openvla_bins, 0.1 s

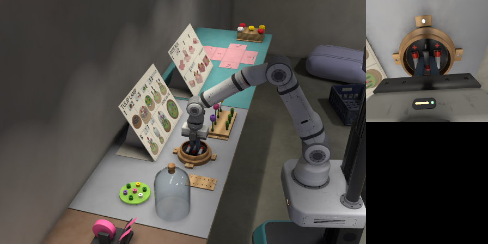R 52 119 1919, 0 83 56, 96 16 -23, 13. Camera 1209, -1 -83 -56

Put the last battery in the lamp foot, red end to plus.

128 131 130 128 128 128 0
